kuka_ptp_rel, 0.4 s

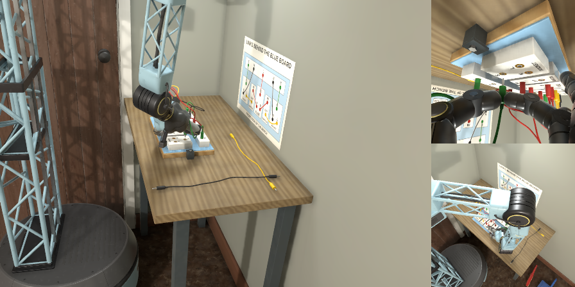R joints 52 85 -1 104 -98 -49 -104, 468 -195 83, 45 63 -63, -82 57 -1, 3, tips 0 -15 159, 30 92 177, 0 11 162, -30 101 174. Torso joints 903. Camera 265 -1342 616, 24 86 -44, 97 -23 8

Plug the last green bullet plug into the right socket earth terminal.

PTP_REL {A1 -1.33, A2 -1.43, A3 0.22, A4 1.97, A5 3.67, A6 4.12, A7 -1.77}
GRIP(0.0)
SET_index({index_x 0.0, index_y 1.6, index_z -0.8})
SET_middle({middle_x 0.0, middle_y -0.1, middle_z -0.4})
SET_ring({ring_x 0.0, ring_y 1.3, ring_z -0.8})
